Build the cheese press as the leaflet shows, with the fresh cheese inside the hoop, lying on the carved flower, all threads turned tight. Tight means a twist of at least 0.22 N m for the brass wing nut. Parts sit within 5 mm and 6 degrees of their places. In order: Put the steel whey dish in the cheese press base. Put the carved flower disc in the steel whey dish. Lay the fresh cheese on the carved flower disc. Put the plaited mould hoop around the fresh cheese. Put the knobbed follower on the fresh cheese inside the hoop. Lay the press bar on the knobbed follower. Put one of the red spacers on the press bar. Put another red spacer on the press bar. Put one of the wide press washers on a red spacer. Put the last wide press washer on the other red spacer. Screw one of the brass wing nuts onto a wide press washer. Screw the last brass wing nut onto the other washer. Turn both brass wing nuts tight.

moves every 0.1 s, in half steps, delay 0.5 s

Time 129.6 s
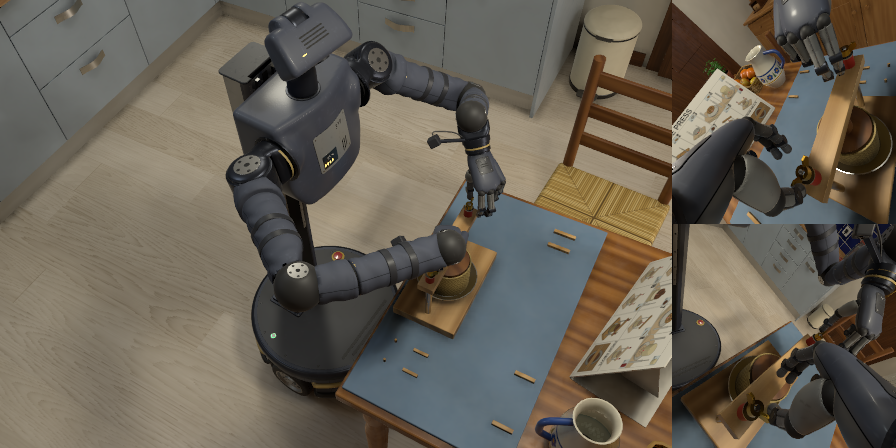C553 R535823464500600500519500598035t514525623i524575625m506575625r490540566l479539559e461765413 L564824505500600500466500594045t520484624i524425626m506424626r490460566l479460559e567819593

R493500538502508499500t505498501e501490502 L457500509499486498500t504494500
R508500539502508499500t506501500e519490507 L462500528500486500500t507496500
R523498535500508500500t505504500e530494510 L477502542500486500500t507501500e503492530
R536498523500510500500t504506500e536496510 L500502550500486500500e509480550
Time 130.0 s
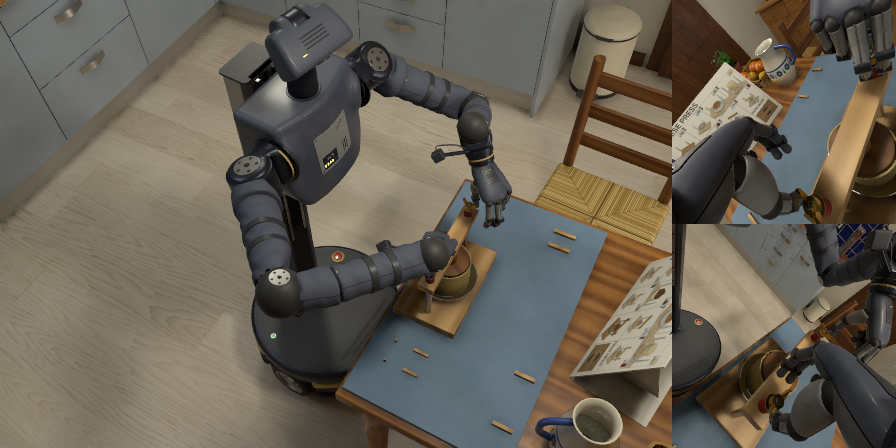C553 R528824464500600499526500597043t510517624i524575625m506575625r490540566l479539559e453764410 L563824497500600500456500590046t510485624i524425626m506424626r490460566l479460559e568820584

R543498506500510500500t502508499 L524500545500486500500t502506501
R543500489500508500500t500509499 L538500530500486500500t500506501
R534500473499508498500t497508499 L547500509500486500500t498506501
R521500458499508498500t495505500 L547502488501486502500t496504500
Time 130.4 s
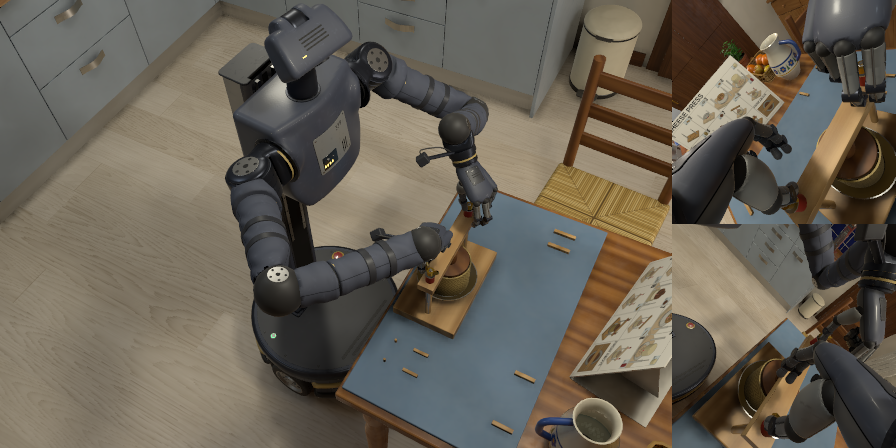C553 R529824471500600500532500595049t516511625i524575625m506575625r490540566l479539559e456762412 L556824501500600500447500585036t515476624i524425626m506424626r490460566l479460559e568821585

R503502455500508500500t493501500 L535502471500486500500t495501500
R485504458500508500500t493497500 L516500457500486500500t495498499
R472504469500510500500t495494500e459496489 L496500457500486500500t497495499
R462502484500510500500t497492501e455492490 L476500463499486498500t499493499e502500451
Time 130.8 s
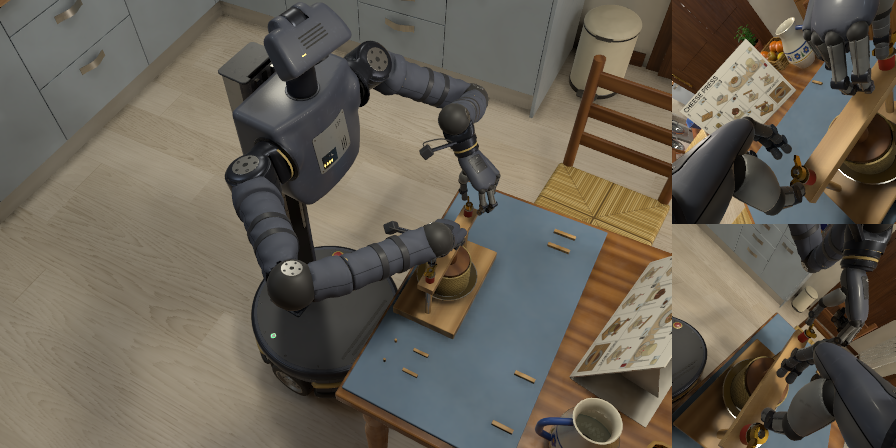C553 R537824470500600500538500592039t521521624i524575625m506575625r490540566l479539559e461762413 L563824508500600500438500578044t519483625i524425626m506424626r490460566l479460559e568818592

R459500504500508500500t500492501e462492493 L463500480499486498500t502493500e509486466
R465500521500508500500t502493501 L454498501500486500500t505494500e511480482
R478500532500508500500 L458500521500486500500t507497501e510480499
R495500539500508500500t505498500 L469502536500486500500t507501501e512478519
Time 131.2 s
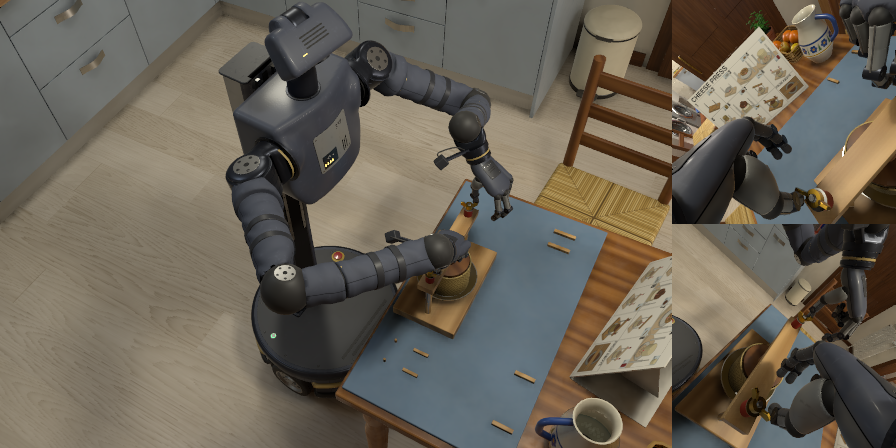C553 R535824462500600500545500589036t513525623i524575625m506575625r490540566l479539559e454762411 L567824501499600500430499571048t512487624i524425626m506424626r490460566l479460559e569819584

R512498540500508500500t505500500 L491502547500486500500t504505501e513472538
R529498533500510500500t505503500 L512500548500486500500t502506501e515468550
R539500520500510500500t504505500 L530500539500488500500t499506501e512466548
R544500501500508500500t503507500 L544500520501488502500t497505501e511464538
